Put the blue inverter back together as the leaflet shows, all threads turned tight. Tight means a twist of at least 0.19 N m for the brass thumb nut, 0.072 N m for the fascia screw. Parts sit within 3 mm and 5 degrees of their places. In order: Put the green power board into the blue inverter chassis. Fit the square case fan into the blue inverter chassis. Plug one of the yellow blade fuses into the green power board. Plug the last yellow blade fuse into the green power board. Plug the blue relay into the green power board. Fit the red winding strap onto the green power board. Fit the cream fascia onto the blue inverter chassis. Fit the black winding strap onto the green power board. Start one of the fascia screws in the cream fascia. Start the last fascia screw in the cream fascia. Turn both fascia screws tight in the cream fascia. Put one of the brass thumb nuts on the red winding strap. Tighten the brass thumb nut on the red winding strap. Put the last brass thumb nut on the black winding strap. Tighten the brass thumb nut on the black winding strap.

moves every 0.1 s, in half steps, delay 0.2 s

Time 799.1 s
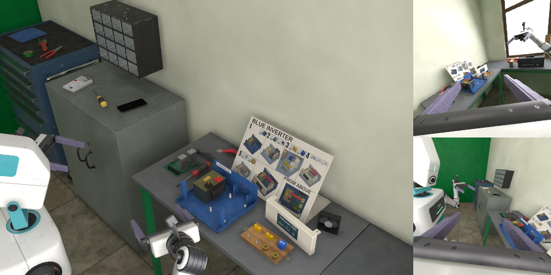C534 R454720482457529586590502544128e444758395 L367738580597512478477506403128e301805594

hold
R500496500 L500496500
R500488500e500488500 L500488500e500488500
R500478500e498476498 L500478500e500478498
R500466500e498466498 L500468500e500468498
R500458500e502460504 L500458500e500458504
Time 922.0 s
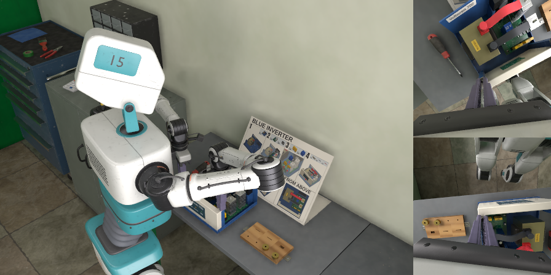C534 R504785553500600500462500592007e537691491 L465785595500600500526500403008e431721662

R498500500500608500500 L500500500498610500500e502482500
R498500500500610500500 L500500500498610500500
R500500502502610500500 L500500500500610500500
R500500502502610500500e500498498 L500500500500612500500
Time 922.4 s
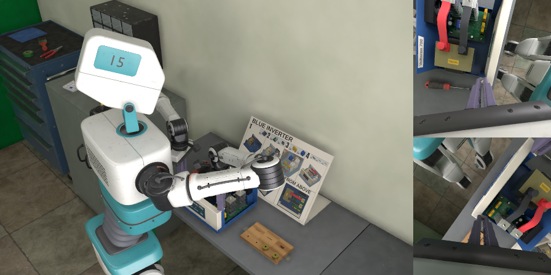C534 R504785553500600500543500590007e536691492 L465785595500600500444500417008e432718662

R500500502502610500500 L500500500500612500500
R500500502502610500500 L500500500500610500500
R500500502502610500500e498498502 L500500500500610502500
R500500502500610500500 L500500500500612502500
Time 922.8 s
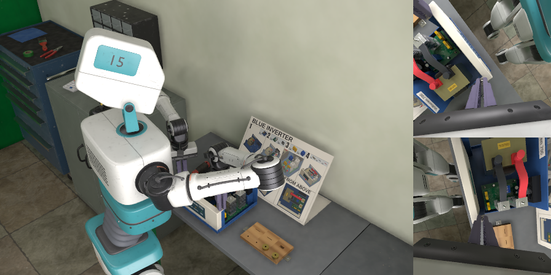C534 R504785553500600500596500528007e536691492 L465785595500600500401500487008e432716662

R500500502500608500500 L500500500498612500500
R500500502502608500500 L500500500498610500500e500484500
R500500502502610498500 L500500500500610500500
R500500502500610500500e500496500 L500500500500612500500
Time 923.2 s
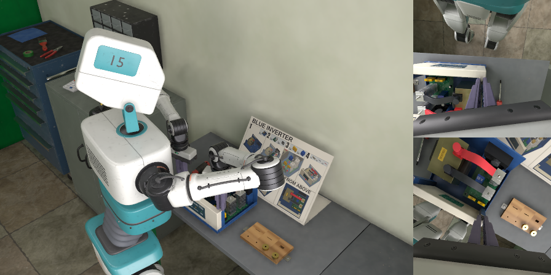C534 R504785553500600500585500448007e536691492 L465785595500600500425500566008e432714662

R500500500500610500500 L500500500500612500500
R500500500500612500500 L500500500500612500500
R500500500500604500500e500498500 L500500500500604500500
R500500500500564500500 L500500500500564500500
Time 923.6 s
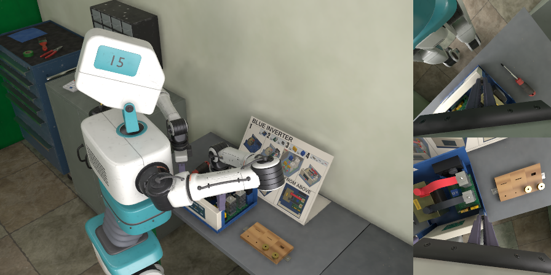C534 R504785553500600500518500402007e536691492 L465785595500600500500500600007e432711662

R500500500500522500500 L500500500500522500500
hold
hold
R500500500500500500511 L500500500500500500511
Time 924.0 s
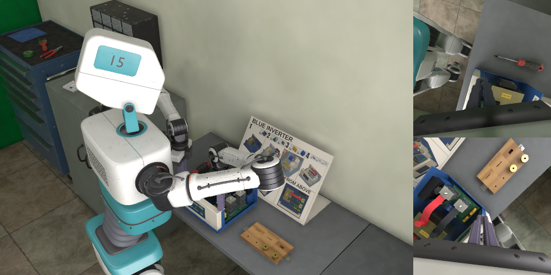C534 R504785553500600500479500402007e536691491 L465785595500600500538500593007e433710662

hold
hold
hold
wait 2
R502492500500492498500 L500492506502498500500
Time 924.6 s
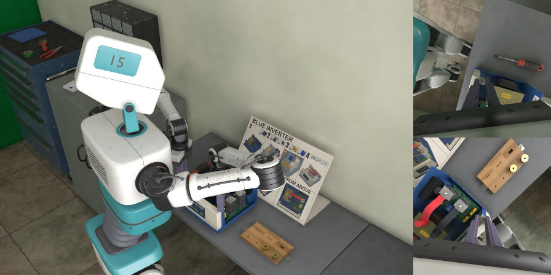C534 R504785553500600500479500402018e536691491 L465785595500600500538500593018e433710662

R508476497503478492500 L501478514502494498500
R519472489505466488519 L504472532504490494540
R532484478505458486500 L504480554507488492540
R544502469505452484500 L504486577509486493540
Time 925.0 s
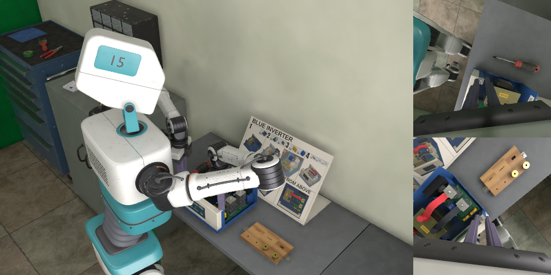C534 R505782553504600502491502400018e536689490 L465782597501600501535498594018e432709663

R553518464503444482500e491506431 L505488593509482493540
R557528460501436482500e485512433 L499486600509480491537
R557530460497434484500e486530425 L488486601511480491500
R555530458493434487500e482544422 L479484599511478491500
